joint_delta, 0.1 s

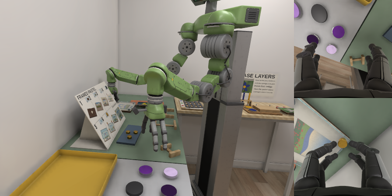R joints 17 29 20 52 135 121 97, 606 -371 50, 3 -7 -100, 91 41 0, 30, tips 18 -23 147, 18 23 147, -18 23 146, -18 -22 146. L joints 31 -25 83 57 64 -152 133, 411 393 139, 0 0 -100, 17 -98 0, 126, tips 18 74 147, 18 -74 147, -18 -74 147, -18 74 147. Torso joints 723. Base. Camera 549 1036 478, -16 -95 -26, -99 15 4

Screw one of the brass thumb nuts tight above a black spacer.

R500494517481534471234499t500500500i500500500m500500501r500500500 L500502493504496504496500 T503 B500500500
